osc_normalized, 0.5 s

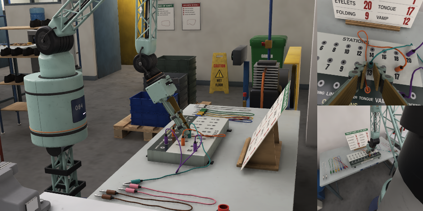R 722 -95 88, 51 0 -86, 0 -100 0, 21. Base. Camera 1190 -1621 633, -35 90 -26, 94 35 -4

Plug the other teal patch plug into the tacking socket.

[-0.071, -0.076, 0.567, -0.183, 0.208, 0.287, 0.76, 0.000, 0.000, 0.000]
